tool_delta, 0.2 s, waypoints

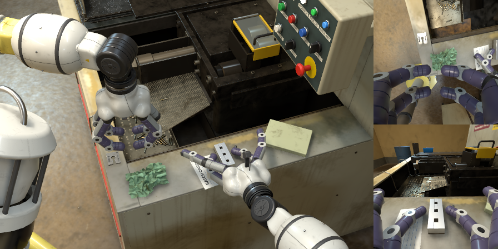R 132 1245 991, -32 26 91, 95 0 33, 202, tips 29 -142 224, 29 133 227, -29 39 235, -29 -39 235. L -173 1088 894, 0 100 0, 99 0 12, 21, tips 29 24 210, 29 -23 211, -29 -24 210, -29 24 210. Camera 2101, 0 75 66, 100 0 0

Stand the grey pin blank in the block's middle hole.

R498500501500500500500i500500500m500500500r500500500 L500500500500500500501t500500500i500500500m500500500r500500500
